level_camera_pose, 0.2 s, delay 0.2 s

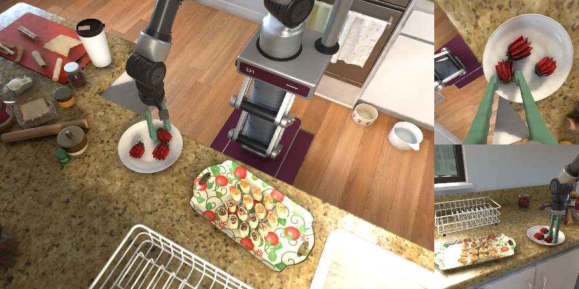R -170 797 570, -1 100 0, -74 -1 -67, 37. Camera 826, 1 84 55, 100 -1 0
R457699392499600500426499433037

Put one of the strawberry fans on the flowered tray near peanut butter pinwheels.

R458699391499600499426499433038
